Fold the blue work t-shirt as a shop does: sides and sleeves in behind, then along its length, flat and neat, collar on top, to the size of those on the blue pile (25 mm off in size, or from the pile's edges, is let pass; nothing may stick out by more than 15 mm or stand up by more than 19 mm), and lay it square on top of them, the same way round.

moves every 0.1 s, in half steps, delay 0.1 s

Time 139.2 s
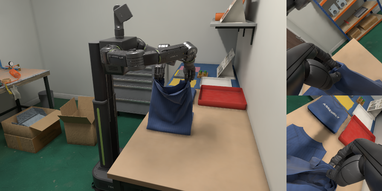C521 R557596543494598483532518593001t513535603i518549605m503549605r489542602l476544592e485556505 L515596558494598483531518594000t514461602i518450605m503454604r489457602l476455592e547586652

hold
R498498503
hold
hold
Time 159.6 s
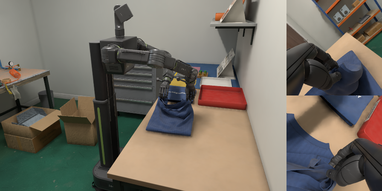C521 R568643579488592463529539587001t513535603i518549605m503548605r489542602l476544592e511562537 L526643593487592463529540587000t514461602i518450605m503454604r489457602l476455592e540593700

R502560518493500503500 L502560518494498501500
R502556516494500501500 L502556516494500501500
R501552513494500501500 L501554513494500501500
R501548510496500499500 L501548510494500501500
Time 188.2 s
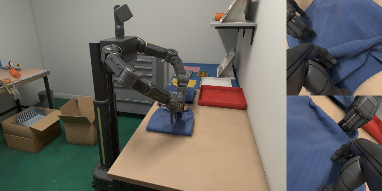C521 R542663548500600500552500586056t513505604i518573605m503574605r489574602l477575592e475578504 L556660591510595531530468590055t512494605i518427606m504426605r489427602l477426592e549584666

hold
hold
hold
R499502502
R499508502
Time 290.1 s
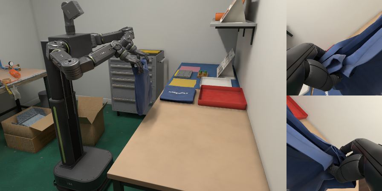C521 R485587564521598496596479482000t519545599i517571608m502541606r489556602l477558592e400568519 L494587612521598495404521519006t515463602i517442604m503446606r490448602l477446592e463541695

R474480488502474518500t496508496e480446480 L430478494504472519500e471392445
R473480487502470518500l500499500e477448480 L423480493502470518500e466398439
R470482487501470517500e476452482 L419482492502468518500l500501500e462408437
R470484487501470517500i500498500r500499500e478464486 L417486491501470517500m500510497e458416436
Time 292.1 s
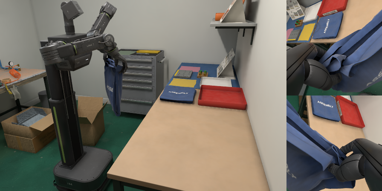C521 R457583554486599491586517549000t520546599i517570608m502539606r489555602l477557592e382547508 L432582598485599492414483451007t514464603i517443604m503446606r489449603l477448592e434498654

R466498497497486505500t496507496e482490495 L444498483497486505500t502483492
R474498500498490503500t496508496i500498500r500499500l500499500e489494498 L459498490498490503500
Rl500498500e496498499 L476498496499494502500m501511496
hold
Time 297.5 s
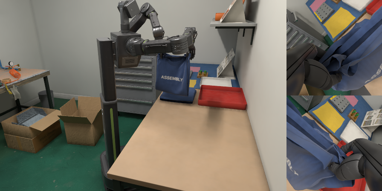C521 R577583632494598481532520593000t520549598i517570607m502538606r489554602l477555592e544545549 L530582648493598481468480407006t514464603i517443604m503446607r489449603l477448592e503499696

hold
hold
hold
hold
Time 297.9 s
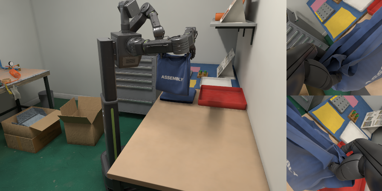C521 R577582632494598481531520593000t520549598i517570607m502538606r489554602l477555592e546545551 L529582648494598481469480407006t514464603i517443604m503446607r489449603l477448592e504499697

hold
hold
hold
hold
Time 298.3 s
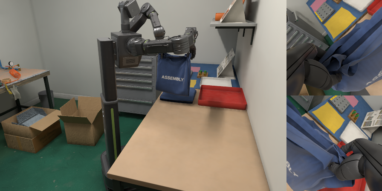C521 R578583633494598481531520593000t520549598i517570607m502538606r489554602l477555592e546545551 L530583649493598481469480407006t514464603i517443604m503446607r489449603l477448592e505499697

hold
hold
hold
hold
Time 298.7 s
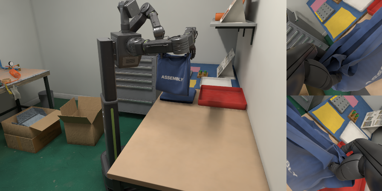C521 R577582633494598481531520593000t520549598i517570607m502538606r489554602l477555592e546545551 L530582648493598481469480407006t514464603i517443604m503446607r489449603l477448592e504499697

hold
hold
hold
hold
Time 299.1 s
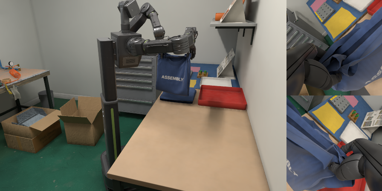C521 R577582633494598481531520593000t520549598i517570607m502538606r489554602l477555592e546545551 L530582648493598481469480407006t514464603i517443604m503446607r489449603l477448592e505499697

hold
hold
hold
hold
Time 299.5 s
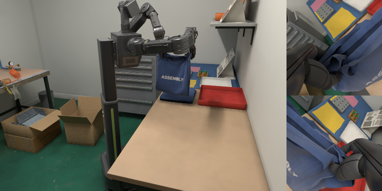C521 R577582633494598481531520593000t520549598i517570607m502538606r489554602l477555592e546545551 L530582648493598481469480407006t514464603i517443604m503446607r489449603l477448592e504499697

hold
hold
hold
hold
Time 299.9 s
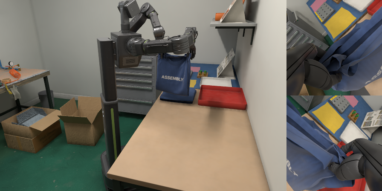C521 R577582633494598481531520593000t520549598i517570607m502538606r489554602l477555592e546545551 L530582648493598481469480407006t514464603i517443604m503446607r489449603l477448592e504499697

R498500506500498500500 L499500502500498500500
R499502509500496500500 L501502503500494500500
R502504511500494500500 L501504503
R504504512500494500500 L502504504498492499500
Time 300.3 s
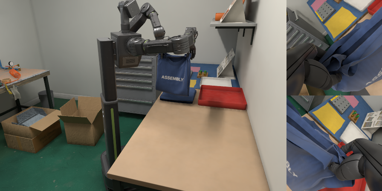C521 R578583633494598481530520593000t520549598i517570607m502538606r489554602l477555592e547545552 L530583648494598481470480407006t514464603i517443604m503446607r489449603l477448592e505499697

R506506513500494500500 L502506504e511510502
R505506515500494500500 L502506504500492500500e511512502
R505508515500494500500 L501508503500494500500e512512500
R505508515500494500500 L501508503500494500500e510510499
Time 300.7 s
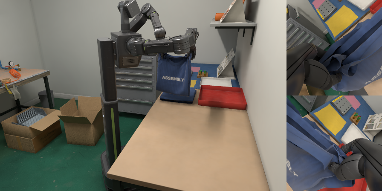C521 R579584635494598481527520594000t520549598i517570607m502538606r489554602l477555592e548545553 L531584649494598481474480406006t514464603i517443604m503446607r489449603l477448592e506500697

R504508512500494500500 L499510504500494500500
R504510512 L501510506500494500500
R502510511498496499500 L501512506
R501512513498496499500 L501512506500496500500e511514505
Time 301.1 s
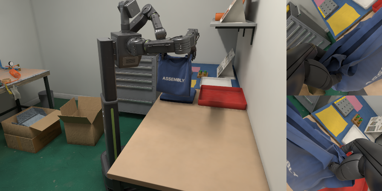C521 R580586637495598481524520595000t520549598i517570607m502538606r489554602l477555592e549546555 L532586649495598481477480405006t514464603i517443604m503446607r489449603l477448592e507502697

R501514510 L500514507e514518507
R501516510 L500516507498498499500e517520511
R502516508 L500516507498498499500e517520511
R500518507498498499500 L499518504e517520511
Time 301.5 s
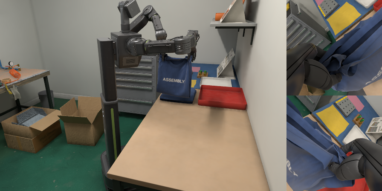C521 R581588639495598480522521595000t520549598i517570607m502538606r489554602l477555592e551547557 L533588650495598480478480405006t514464603i517443604m503446607r489449603l477448592e509504698

R499518509497498501500 L498518506497498501500e517522514
R500520512 L499520509e517522518
R502518516494500501500 L501520517494500501500e516524530
R505518522493502500500 L505520525492502502500e514524538
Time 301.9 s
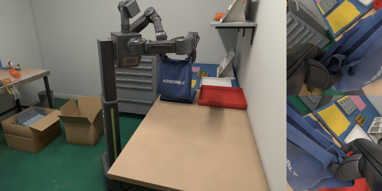C521 R581592640495598479521522595000t520549598i517570607m502538606r489554602l477555592e551548559 L533592651495598479479478405006t514464603i517443604m503446607r489449603l477448592e512507700

R506518530490502501500 L507520533489502502500e510524550
R507520536489502502500 L510520540489502502500e511530560
R508520539488502504500 L509520544489502502500e508530565
R510522540486504503500e522492558 L511522545489502502500
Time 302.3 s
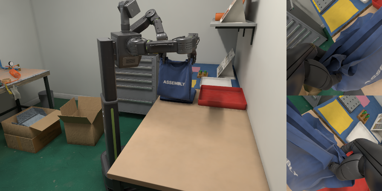C521 R583595644494596473522527594000t520549598i517570607m502538606r489554602l477555592e554548564 L535595656493596473478473406006t514464603i517443604m503446607r489449603l477448592e513511707

R510524540487504501500e520482561 L511524545489502502500
R510526540487504501500e519488563 L511526545489502502500
R510528540489504502500e517494561 L511528545486504503500
R511528541489504502500 L511530548486504503500
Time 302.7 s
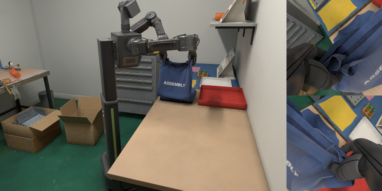C521 R585599651491594467523535591000t520549598i517570607m502538606r489554602l477555592e558546573 L537599663492594467477466409006t514464603i517443604m503446607r489449603l477448592e514515717

R511530541489504502500 L513532549489504502500
R511532541489504502500 L513534549489504502500
R510532540489504502500e509504566 L512534547489504502500r500501500
R510532540489502502500e508498572 L511532545489502502500
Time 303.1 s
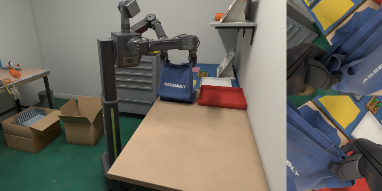C521 R587605657488591461524541588000t520549598i517570607m502538606r489554602l477555592e560547583 L539605670489591461476459412006t514464603i517443604m503447606r489449603l477448592e512520727

R509530537490502501500e505500568 L510530543489502502500
R510530535490502501500e503508564 L510530540491502503500
R508530532492502502500e503514562 L509530537491502503500i500508499
R508530532492502502500e499516559 L509530534492502502500
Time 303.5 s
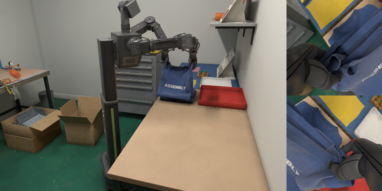C521 R589610663487588455525547585000t520549598i517570607m502538606r489554602l477555592e561547594 L541610677487589455475454415006t514464603i517443604m503447606r489450603l477448592e510525735

R507528529492502502500e499522559 L509530534492502502500
R507528529492502502500e496522557 L510528533492502502500i500508498r500501499l500501500
R507526526492502502500e496522560 L509526530492502502500t501482491
R505526525492502502500e493518558 L507526529492500502500
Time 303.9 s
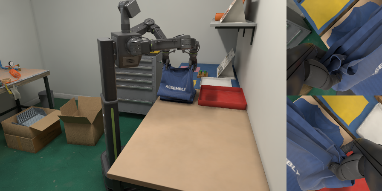C521 R591615668485586451525551582000t520549598i517570607m502538606r489554602l477555592e561550603 L543615683485586451475449418006t514464603i517443605m503447606r489450602l477448592e508529740

R506524523493502500500e491514554 L506526528493500503500m500511496r500501500
R505524522494502501500e490510556 L505524525493500503500
R506522520494502501500e490516556 L505522522494502501500
R504518519494500501500 L504520519494502501500i501509497
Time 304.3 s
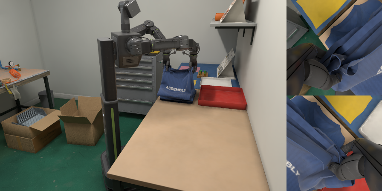C521 R592619672483584448525555580000t520549598i517570607m502538606r489554602l477555592e560552612 L545619687483584448475445420006t514464603i517444605m502448606r489450602l477449592e507533744

R502514511 L503514514
L500508507
R498502499
hold
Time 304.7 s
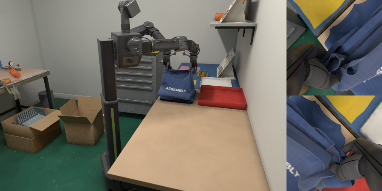C521 R593621674483582446525557578000t520549598i517570607m502538606r489554602l477555592e558554617 L545622690482582446475443422006t514464603i518444604m502448606r489451602l477449592e506535746

hold
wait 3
R495498497 L499498497
L501498496
hold
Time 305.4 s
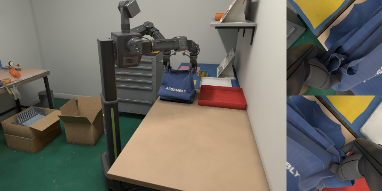C521 R593622674483582446525557579000t520549598i517570607m502538606r489554602l477555592e558554617 L545622689482582446475443422006t514464603i518444604m502448606r489451602l477449592e506536746

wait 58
Lt501481491
hold
hold
L497498498
R498498496
R497498493 L496498495 B501501500
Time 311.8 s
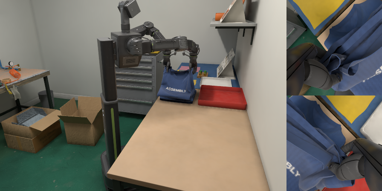C521 R593622674483582446525557579000t520549598i517570607m502538606r489554602l477555592e558554617 L546622689482582446475443422006t514464603i518444604m502448607r489451602l477449592e506536746

R495498489 L496498492 B502502501
R494498487 L496498488 B503504501
R494498484500502500500 L495500485 B503505501
R493498481 L493500481 B504505501
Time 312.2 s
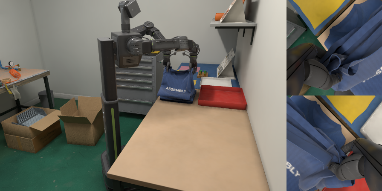C521 R593622674483582446525557579000t520549598i517570607m502538606r489554602l477555592e559553617 L546621689483583446475444421006t514464603i518444604m502448607r489451602l477449592e506535747

R491498477 L490498479 B505506502
R492498473 L490498475 B506507502
R491498470 L492498473 B507508502
R488498468 L490500472500502500500 B507508502
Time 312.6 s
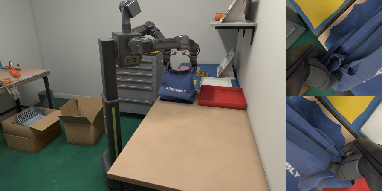C521 R593621674483583446525556579000t520549598i517570607m502538606r489554602l477555592e561552616 L546621689483583446475444421006t514464603i518444604m502448607r489451602l477449592e508535748

R487498465500502500500 L490498467 B508509503
R486498462 L488498463 B508510503
R486498460 L488498461 B509511503
R485498457499502502500 L486500460498502499500e519494472 B510511503
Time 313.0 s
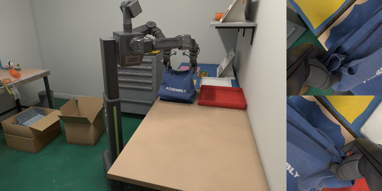C521 R593621675483583446525556579000t520549598i517570607m502538606r489554602l477555592e565551615 L546621690483583446475444421006t514464603i518444604m502448607r489451602l477449592e512535750

R485498454 L486498460e519496472 B510512503
R486498452 L487498458 B510512503
R484498451500502500500e501488458 L486498455500502500500 B511512503
R482498450e500486457 L483498453 B511513503
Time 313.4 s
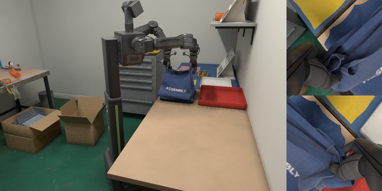C521 R593621675483582446525557579000t520549598i517570607m502538606r489554602l477555592e568550614 L546621690483582446475443422006t514464603i518444604m502448607r489451602l477449592e516535752

R485498450500502500500 L484500451 B511513504
R482500450 L483498453 B511514504
R482498450500502500500 L483498453500502500500 B512513504
R484498449 L485498454 B511514503
